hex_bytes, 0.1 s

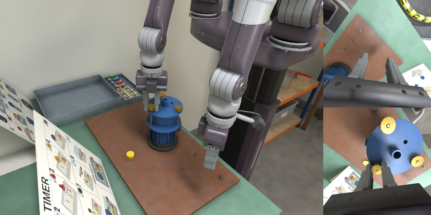R -20 438 639, 0 100 1, 100 0 0, 24. L 149 460 438, 0 100 0, -35 -1 -94, 46. Base. Camera 639, 2 57 82, 100 -3 0

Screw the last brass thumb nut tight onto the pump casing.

8008008007FF7F8AA0FFF800800800800800800826800800800
